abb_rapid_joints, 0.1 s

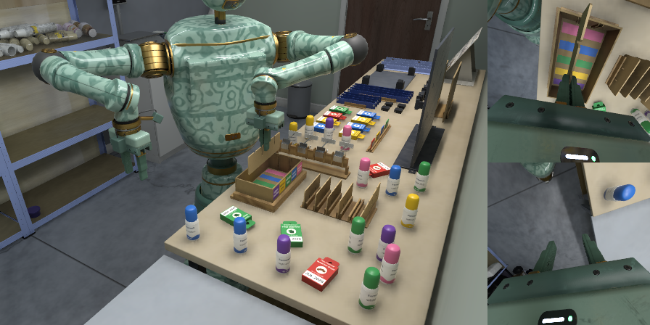R joints 122 72 -119 114 -115 99 -111, 410 -368 187, 0 1 -100, 86 52 0, 51. L joints 105 20 -106 122 117 -89 74, 335 44 149, -1 1 -100, 80 60 0, 2. Torso joints 353. Base. Camera 1355 -420 697, -82 31 -48, 37 93 -2
T_ROB_R: MoveAbsJ [121.5,72.4,-119.3,114.5,-114.9,98.6,-111.4], vmax, fine, tool0;
T_ROB_R: g_MoveTo 50.5;
T_ROB_L: MoveAbsJ [105.4,19.8,-105.9,122.0,117.4,-89.3,74.2], vmax, fine, tool0;
T_ROB_L: g_MoveTo 1.8;
Set_torso [353.3];
Set_base [0.0,0.0,0.0];

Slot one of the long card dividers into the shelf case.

T_ROB_L: MoveAbsJ [105.1,19.7,-106.1,121.8,116.9,-89.2,74.2], vmax, fine, tool0;
T_ROB_L: g_MoveTo 0.0;
Set_base [0.0,-0.1,0.0];
